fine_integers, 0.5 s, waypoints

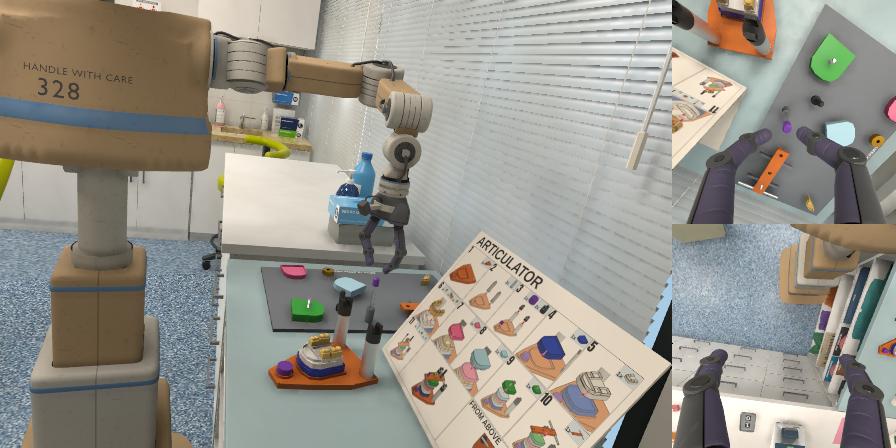R 285 -196 424, 0 0 -100, 0 100 0, 126, tips 0 -74 146, 0 74 147. L 288 540 149, 1 -1 -100, -91 -42 0, 28, tips 0 23 146, 0 -22 147. Base. Camera 1106 102 509, -88 36 -30, 33 93 15
28509,-19623,42421,-17,-31387,-4,12610,0,-7439,14612,0,7363,14674,28825,54020,14936,26443,-16859,195,2782,0,2259,14647,0,-2183,14659,0,0,0

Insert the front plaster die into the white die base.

28476,-19619,42417,-15,-31379,9,12610,0,-7436,14613,0,7360,14675,16710,70230,9801,28252,-13701,-1,2767,0,2267,14645,0,-2184,14689,-2,6,0
